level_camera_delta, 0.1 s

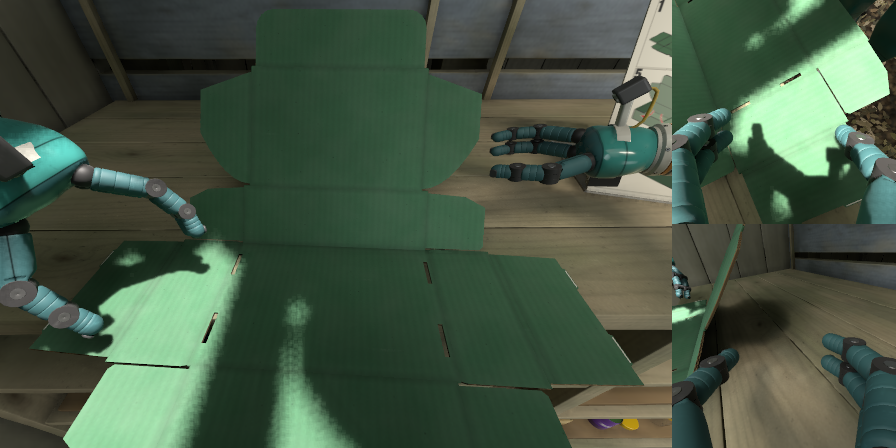R 242 191 360, -88 25 39, 42 5 91, 80, tips 0 -53 146, 12 44 147, -12 44 147. L -189 209 168, 51 85 -10, -52 21 -83, 100, tips 0 59 146, 12 -58 147, -12 -58 146. Base. Head 0 42. Camera 1041, 0 67 74, 100 0 0

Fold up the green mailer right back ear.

R494512452498493492489t500509500i500496500m500496500 L525499502513522512501t500500500i500500499m500500500 B500500500
